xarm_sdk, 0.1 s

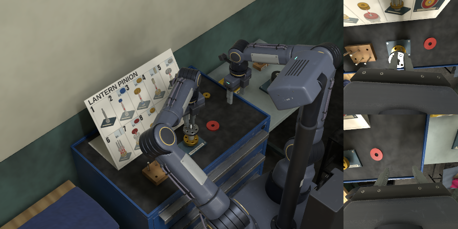R 416 -247 121, 0 0 -100, 0 -100 0, 65. L 451 -20 117, 0 0 -100, -18 -98 0, 15. Base. Camera -466 896 1504, 52 -47 -72, -69 -72 -3
right.set_servo_cartesian([416.0, -247.1, 121.3, -179.9, 0.0, 0.1])
right.set_gripper_position(502)
left.set_servo_cartesian([451.1, -20.0, 116.9, 180.0, 0.1, -10.6])
left.set_gripper_position(115)
base.move(0.0, 0.0, 0.0)

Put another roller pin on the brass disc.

right.set_servo_cartesian([416.1, -247.0, 121.3, -179.9, 0.0, 0.1])
left.set_servo_cartesian([451.1, -19.9, 122.1, 180.0, 0.0, -10.6])
left.set_gripper_position(161)
base.move(0.1, 0.2, 0.0)
